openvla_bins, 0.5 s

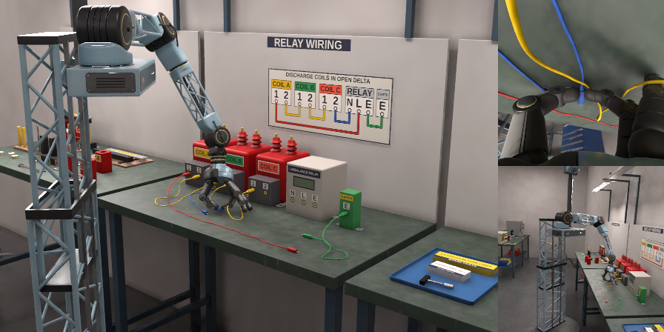R -113 167 2413, 4 99 -11, 99 -5 -10, 6, tips 0 -14 158, 30 114 166, 0 15 159, -30 100 174. Base. Camera 763, 0 -97 -24

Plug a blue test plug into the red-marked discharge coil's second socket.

124 124 83 128 115 125 0 128 121 135 128 121 132 128 139 139 128 123 130 128 128 128
